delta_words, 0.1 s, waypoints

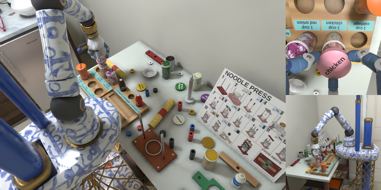R -310 715 875, 1 100 1, -16 -1 99, 50, tips 0 -32 146, 30 17 146, -29 16 146. Base. Camera 878, -8 77 64, 99 10 0

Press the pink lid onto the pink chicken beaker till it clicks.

R left 1 down 9 near 2 ccw 1 close 14t500519493i475487489m525486489 B500500500
